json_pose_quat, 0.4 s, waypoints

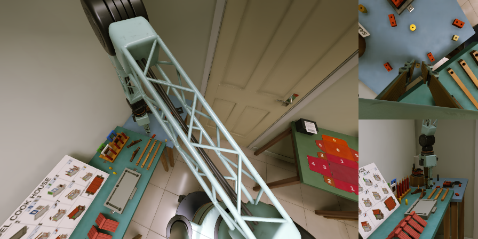R 436 659 53, 0 0 -100, -74 -67 0, 26. Camera 47 235 944, 53 20 -82, 35 -94 0
{"arm": {"position": [0.436, 0.659, 0.053], "rotation": [0.002, 0.913, -0.407, 0.000], "gripper": 0.026}}

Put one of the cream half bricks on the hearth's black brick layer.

{"arm": {"position": [0.437, 0.659, 0.030], "rotation": [0.002, 0.913, -0.408, 0.000]}}
